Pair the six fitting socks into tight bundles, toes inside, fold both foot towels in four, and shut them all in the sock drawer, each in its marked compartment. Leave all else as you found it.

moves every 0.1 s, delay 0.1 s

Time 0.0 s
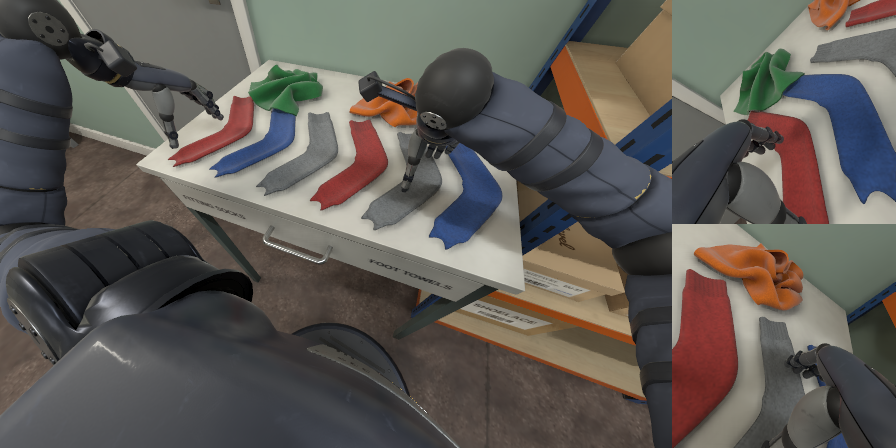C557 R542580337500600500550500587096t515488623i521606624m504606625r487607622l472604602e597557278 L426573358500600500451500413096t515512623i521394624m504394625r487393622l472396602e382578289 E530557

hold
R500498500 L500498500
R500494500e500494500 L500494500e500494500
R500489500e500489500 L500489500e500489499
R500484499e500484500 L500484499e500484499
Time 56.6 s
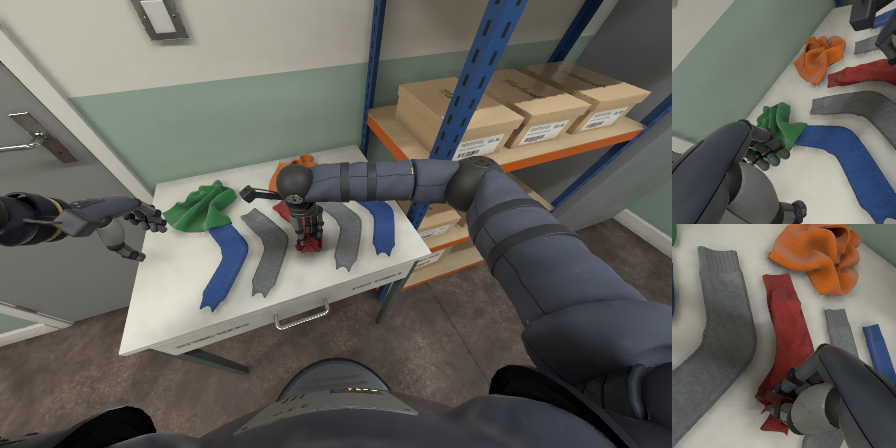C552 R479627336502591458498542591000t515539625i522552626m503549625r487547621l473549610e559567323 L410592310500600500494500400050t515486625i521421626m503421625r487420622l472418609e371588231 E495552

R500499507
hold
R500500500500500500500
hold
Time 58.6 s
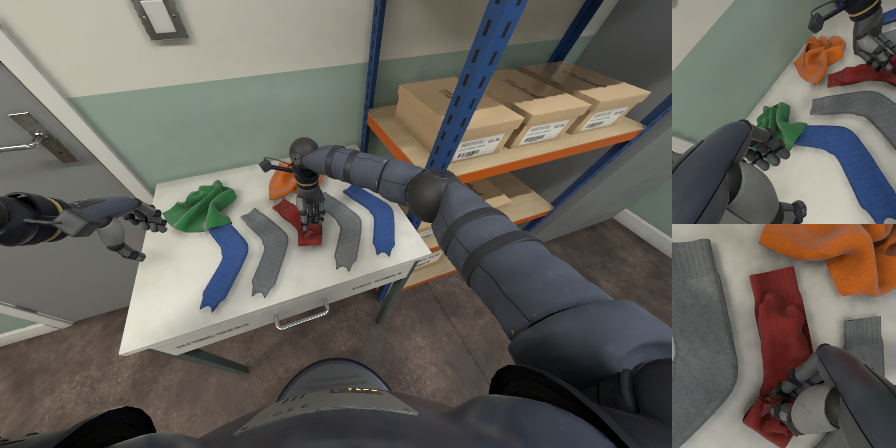C552 R479634350501571430498570571000t515539625i522552626m503549625r487547621l473549610e545572321 L410592310500600500494500400050t515486625i521421626m503421625r487420622l472418609e371588231 E495552

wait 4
R500497498
R500495496499500500500t503528487i498486494m501498498r500506501l498505501
R500493497t501504496i499505499m501512500r499518502l497517501
R500493499t500484499i499518500m500523500r498525501l498525500
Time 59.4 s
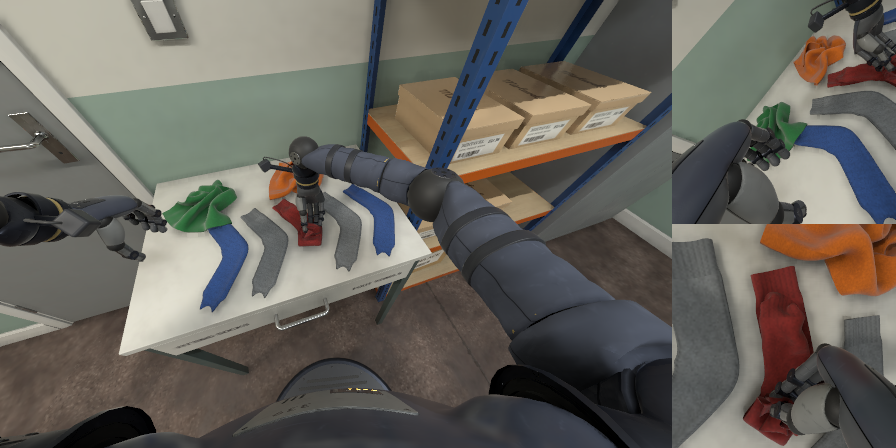C552 R479633349502571429499571571000t515539625i524552626m504551625r487551622l472552610e546571321 L410592310500600500494500400050t515486625i521421626m503421625r487420622l472418609e371588231 E495552

R500493502t500477500i499521499m500520500r501517500l501520499
R501493505t500479501i498518499m500514500r502509499l502509499
R500493507t500492500i499508499m500505500r501504499l502504499
R500493508i499501500
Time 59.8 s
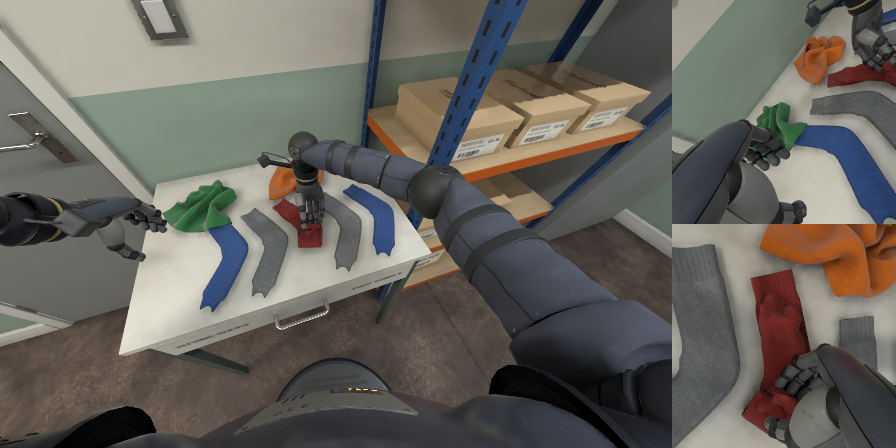C552 R479629351501571429499571571040t515519624i521575625m504574625r488572622l472574610e545569321 L410592310500600500494500400050t515486625i521421626m503421625r487420622l472418609e371588231 E495552

R500492508r500502500
R500492507501500500500l500501500
R500492504504500500500
R500491501506500500500
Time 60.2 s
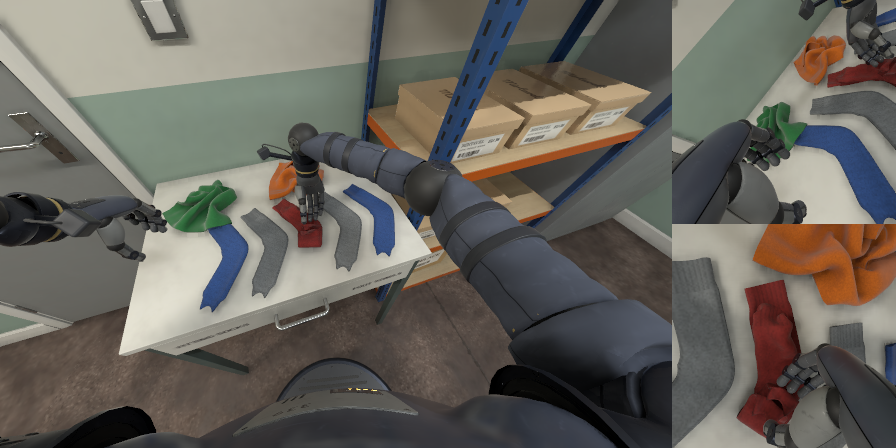C552 R479626354501571430499570571040t515519624i521574625m504574625r487575622l472577609e544567321 L410592310500600500494500400050t515486625i521421626m503421625r487420622l472418609e371588231 E495552

R501490499509500500500
R500490496511500500500
R500491495511500500500
R500491494511500500500
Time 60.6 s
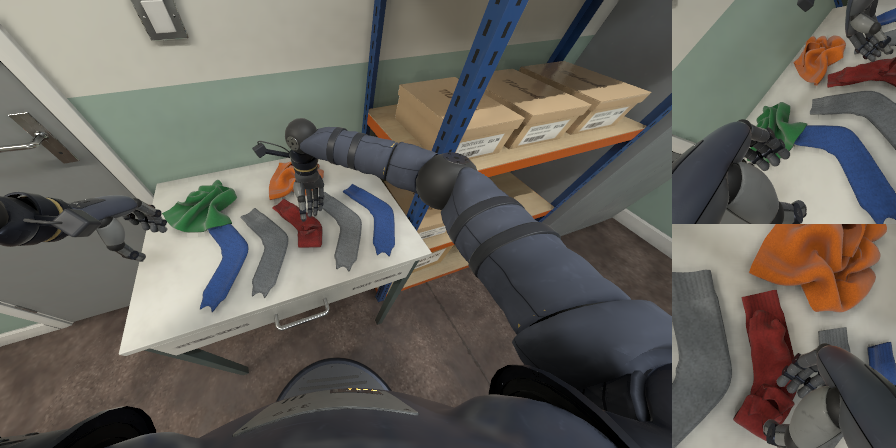C552 R479622353501581441498559581040t515519624i521574625m504574625r488575622l472577609e550564323 L410592310500600500494500400050t515486625i521421626m503421625r487420622l472418609e371588231 E495552

R501491493510500501500
R501492492510500501500
R500493492509500500500
R500492491508500500500
